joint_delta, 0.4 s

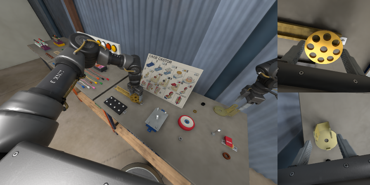R joints 101 31 -140 37 -68 40 18, 636 -534 109, 0 0 -100, -99 15 0, 60. L joints 102 13 -124 83 -60 15 -45, 584 154 57, 0 0 -100, -44 -90 0, 86. Torso joints 739. Base. Camera 129 20 596, 68 16 -72, 23 -97 0

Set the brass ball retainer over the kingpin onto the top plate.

R501501502502499497501500 L521443568591455479643494 B500500500
